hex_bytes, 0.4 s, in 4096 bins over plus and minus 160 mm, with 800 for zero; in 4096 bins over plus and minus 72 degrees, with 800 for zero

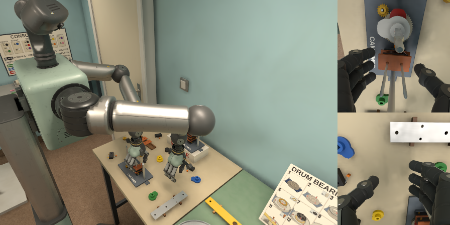R 40 837 755, -3 100 -3, -72 -5 -69, 48, tips 0 -34 145, 23 33 146, 0 32 147, -23 32 147. L -168 858 842, -2 100 -1, 78 2 63, 66, tips 0 43 145, 23 -38 146, 0 -40 147, -23 -37 147. Base. Camera 939, 0 53 85, 100 0 0

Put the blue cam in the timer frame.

80C7E67FF8008008009DA8008008008008008008008008008008008008027FE7DB8008008007278008058018007E88008007E48008007E2800800800800
